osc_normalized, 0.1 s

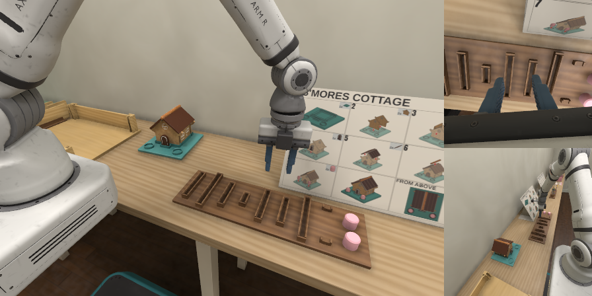R 353 -450 121, 1 1 -100, 20 -98 -1, 40. Camera -109 -502 448, 78 35 -52, 40 -92 -1

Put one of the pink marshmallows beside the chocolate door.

[-0.058, -0.140, -0.028, 0.002, 0.002, 0.012, 0.27]
